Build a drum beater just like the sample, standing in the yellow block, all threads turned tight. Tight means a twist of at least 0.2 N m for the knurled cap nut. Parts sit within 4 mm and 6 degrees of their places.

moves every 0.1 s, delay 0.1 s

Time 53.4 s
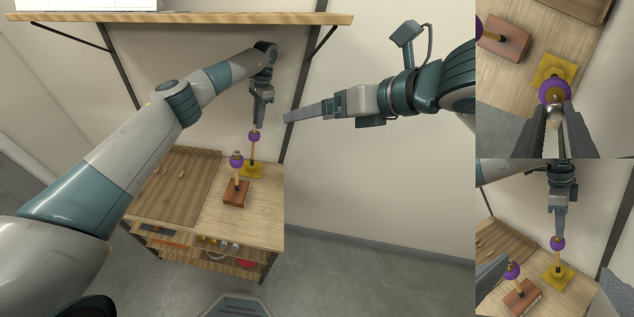C544 R545551351462559571592514537128e642555297 L520593406499600500464499593025e460541347

L492502497500487500500
L495503498500492500500
L497504498
L498506498
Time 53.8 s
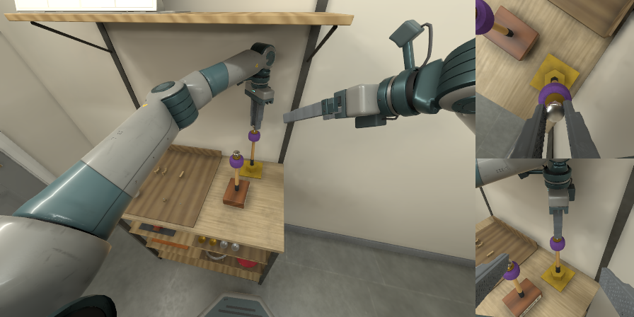C544 R545551351462559571592514537128e642555297 L518595406499600500451500587025e458542348

L499506498
L498506499
L498505499
hold
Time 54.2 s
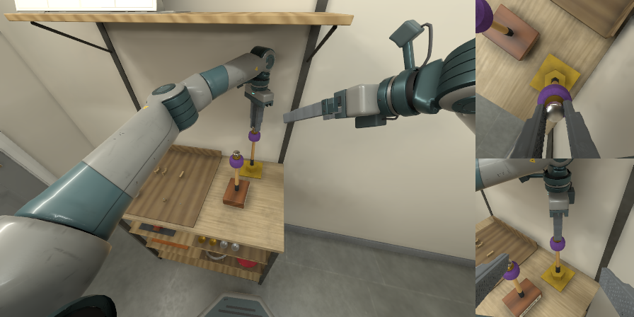C544 R545551351462559571592514537128e642555297 L518597406499600499450500587025e457544348

hold
hold
hold
L499501499500521500500
L499501498500542500500
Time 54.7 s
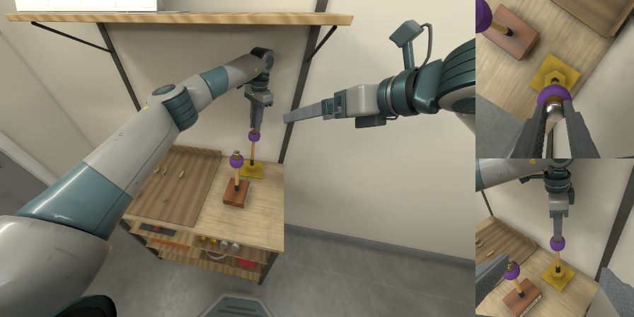C544 R545551351462559571592514537128e642555297 L518597406499600499451500587025e457544348

L499501498500558500500
L499501498500563500500
L498501499500564499500
L498501499500565499500
